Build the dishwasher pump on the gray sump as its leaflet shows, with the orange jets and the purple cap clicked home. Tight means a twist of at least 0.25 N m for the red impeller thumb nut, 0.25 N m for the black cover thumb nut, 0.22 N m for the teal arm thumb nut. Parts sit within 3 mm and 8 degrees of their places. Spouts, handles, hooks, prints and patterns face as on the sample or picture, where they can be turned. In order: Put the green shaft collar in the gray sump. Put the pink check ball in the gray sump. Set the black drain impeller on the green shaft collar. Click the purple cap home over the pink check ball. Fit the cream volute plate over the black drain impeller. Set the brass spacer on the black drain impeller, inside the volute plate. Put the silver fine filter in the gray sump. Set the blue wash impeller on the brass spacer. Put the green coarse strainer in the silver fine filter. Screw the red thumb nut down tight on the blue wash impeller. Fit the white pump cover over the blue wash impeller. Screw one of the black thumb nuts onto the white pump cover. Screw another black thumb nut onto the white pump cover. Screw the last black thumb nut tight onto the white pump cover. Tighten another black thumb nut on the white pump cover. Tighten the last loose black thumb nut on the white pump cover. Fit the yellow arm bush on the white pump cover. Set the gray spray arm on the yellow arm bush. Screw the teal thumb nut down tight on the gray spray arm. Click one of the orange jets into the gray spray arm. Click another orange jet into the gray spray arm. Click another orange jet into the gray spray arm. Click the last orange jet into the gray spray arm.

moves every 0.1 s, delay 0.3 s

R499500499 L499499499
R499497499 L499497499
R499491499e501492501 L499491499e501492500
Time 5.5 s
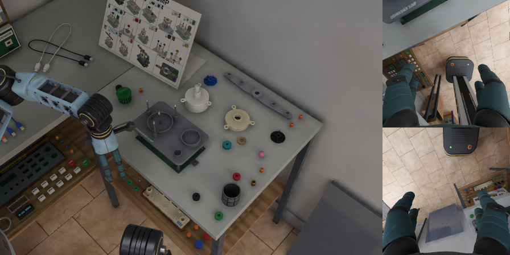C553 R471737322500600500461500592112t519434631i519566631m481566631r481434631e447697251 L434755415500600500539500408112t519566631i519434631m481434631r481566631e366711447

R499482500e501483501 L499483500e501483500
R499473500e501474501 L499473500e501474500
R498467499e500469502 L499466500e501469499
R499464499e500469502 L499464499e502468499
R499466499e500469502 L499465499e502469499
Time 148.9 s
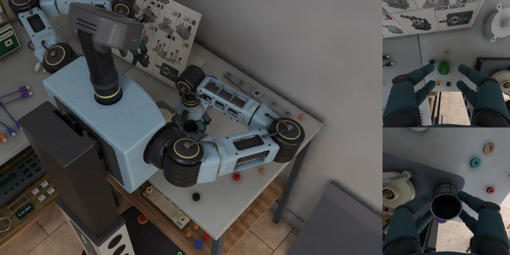C553 R495768452501600499590499456040t519471631i519528630m481527630r481472631e554719404 L444754521500600500572500431042t518529631i519471631m481471631r481529631e367703520

R500507499i501485496m501486496r501515496
R500507498t500506499i501490498m501490498r501511498
Rt500502500i500497500m500497500r500503500
Rt500499500i500501500m500501500r500499500
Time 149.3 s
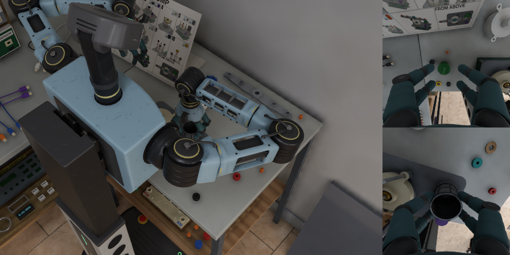C553 R495770452501600499590499456040t519472631i519528630m481527630r481472631e553720404 L443754521500600500572500431042t518529631i519471631m481471631r481529631e367703520

Rt500497500i500503500m500503500r500497500
Rt500495500i500505500m500505500r500495500
Rt500493500i500506500m500507500r500493500
Rt500496500r500495500
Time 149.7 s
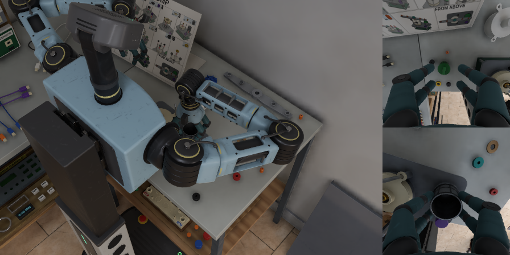C553 R495771452501600499590499456044t519470631i519530631m481529631r481470631e553720404 L444754521500600500572500431042t518529631i519471631m481471631r481529631e367703520

Rm500503500
Ri500501500r500499500
hold
hold
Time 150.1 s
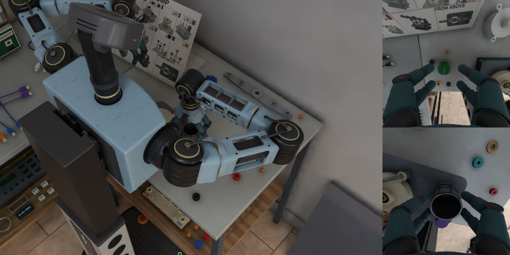C553 R495771452501600499590499456055t519464631i519536631m481535631r481464631e553720404 L444754521500600500572500431042t518529631i519471631m481471631r481529631e367703520

R500492499 L505493499
R502483499 L512487500500499500500t501501500m500499500r500501500
R508471498500503500500 L525486503500497500500
R517465498500506501500 L538489505500496500500
R531466497501512501500 L551493507500495500500
R544471495501517501500 L561495508500494500500
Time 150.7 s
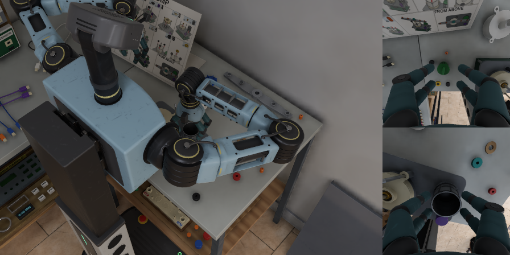C553 R495768452501600499590499456055t519464631i519536631m481535631r481464631e554720404 L445751521500600500573500431042t518529631i519471631m481471631r481529631e368702521

R548478495500519500500 L567496509500494500500
R546482494500519500500 L569497509501493499500e568484512
R536486495500515500500 L569497509501493499500
R526490497500511500500 L568498509501493499500
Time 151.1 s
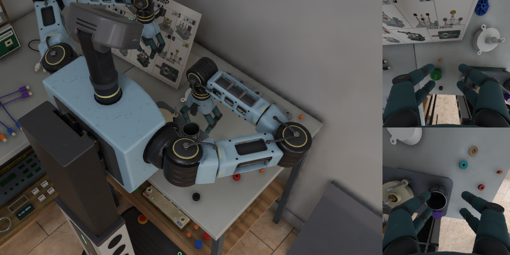C553 R507757451500600500581500442055t519464631i519536631m481535631r481464631e557714394 L464749524499600499577500436043t519530631i519471631m481470631r481529631e388696529

R515494498 L568498510501493499500
L567500510501493499500
L563504509501494499500
L555511508501495499500
